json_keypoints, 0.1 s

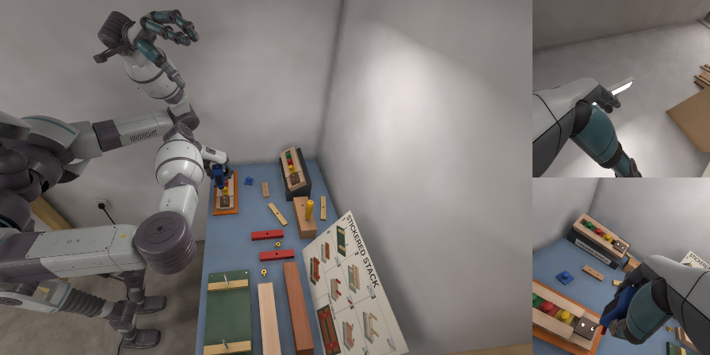R 619 238 228, -1 -1 -100, 100 -1 -1, 36, tips 22 28 153, 34 84 155, 9 85 155. L 615 84 756, 71 -46 -54, -38 40 -83, 119, tips 21 14 152, 30 -130 154, 6 -130 154. Base. Camera 757 -544 962, 6 71 -70, 99 -10 -1
{"right": {"points": [620.1, 239.2, 348.3, 590.4, 238.7, 228.7, 646.6, 237.9, 228.0], "thumb": [21.9, 28.3, 152.9], "index": [34.0, 84.4, 154.9], "middle": [8.7, 85.4, 154.7]}, "left": {"points": [530.4, 138.4, 820.4, 588.9, 111.5, 697.6, 641.6, 55.9, 813.6], "thumb": [21.4, 13.5, 151.9], "index": [29.9, -129.6, 153.6], "middle": [5.8, -130.1, 154.5]}, "base": [0.0, 0.0, 0.000]}

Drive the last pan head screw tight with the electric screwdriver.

{"right": {"points": [620.0, 239.3, 349.3, 597.7, 238.6, 229.6, 639.0, 238.1, 229.1], "thumb": [23.4, 53.0, 146.1], "index": [32.5, 70.9, 151.6], "middle": [7.6, 75.0, 151.1]}, "left": {"points": [530.1, 138.2, 820.4, 588.6, 111.3, 697.6, 641.3, 55.6, 813.6]}, "base": [0.0, 0.2, 0.000]}
